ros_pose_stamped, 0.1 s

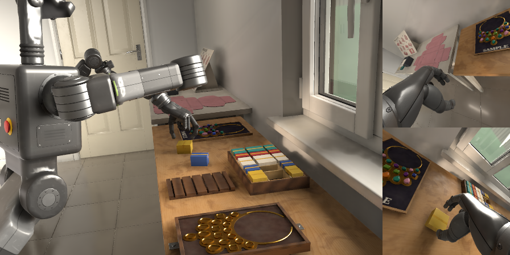R 516 -93 67, 0 0 -100, 63 -78 0, 59, tips 15 10 124, 24 84 125, 6 83 125, -10 41 66, -21 39 59. L 516 302 172, 0 0 -100, -100 0 0, 47, tips 15 -16 125, 24 -78 125, 6 -78 126, -10 -40 66, -22 -39 59. Base. Camera -340 -1070 466, 65 71 -28, 72 -69 -8
right_pose: {position: {x: 0.5165, y: -0.0932, z: 0.0668}, orientation: {x: 0.943, y: 0.332, z: 0.001, w: 0.002}}
right_gripper: {position: 0.0589}
right_thumb: {thumb_x: 0.0149, thumb_y: 0.0099, thumb_z: 0.1244}
right_index: {index_x: 0.0239, index_y: 0.0840, index_z: 0.1255}
right_middle: {middle_x: 0.0062, middle_y: 0.0835, middle_z: 0.1255}
right_ring: {ring_x: -0.0100, ring_y: 0.0406, ring_z: 0.0663}
right_little: {little_x: -0.0210, little_y: 0.0394, little_z: 0.0595}
left_pose: {position: {x: 0.5164, y: 0.3021, z: 0.1717}, orientation: {x: -0.708, y: 0.707, z: 0.000, w: 0.000}}
left_gripper: {position: 0.0473}
left_thumb: {thumb_x: 0.0149, thumb_y: -0.0158, thumb_z: 0.1247}
left_index: {index_x: 0.0239, index_y: -0.0780, index_z: 0.1255}
left_middle: {middle_x: 0.0058, middle_y: -0.0782, middle_z: 0.1258}
left_ring: {ring_x: -0.0096, ring_y: -0.0405, ring_z: 0.0656}
left_little: {little_x: -0.0215, little_y: -0.0395, little_z: 0.0591}
base: {forward: 0.0000, left: 0.0000, turn_left: 0.000}

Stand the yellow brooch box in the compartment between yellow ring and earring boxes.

right_pose: {position: {x: 0.5166, y: -0.0941, z: 0.0643}, orientation: {x: 0.943, y: 0.332, z: 0.001, w: 0.002}}
right_gripper: {position: 0.0591}
right_thumb: {thumb_x: 0.0149, thumb_y: 0.0093, thumb_z: 0.1244}
right_index: {index_x: 0.0238, index_y: 0.0842, index_z: 0.1255}
right_middle: {middle_x: 0.0061, middle_y: 0.0833, middle_z: 0.1254}
right_ring: {ring_x: -0.0101, ring_y: 0.0403, ring_z: 0.0657}
right_little: {little_x: -0.0213, little_y: 0.0393, little_z: 0.0589}
left_pose: {position: {x: 0.5163, y: 0.3020, z: 0.1718}, orientation: {x: -0.708, y: 0.707, z: 0.001, w: 0.001}}
left_thumb: {thumb_x: 0.0149, thumb_y: -0.0159, thumb_z: 0.1247}
left_index: {index_x: 0.0238, index_y: -0.0782, index_z: 0.1255}
left_ring: {ring_x: -0.0096, ring_y: -0.0405, ring_z: 0.0657}
left_little: {little_x: -0.0213, little_y: -0.0391, little_z: 0.0583}
base: {forward: 0.0000, left: -0.0001, turn_left: 0.000}
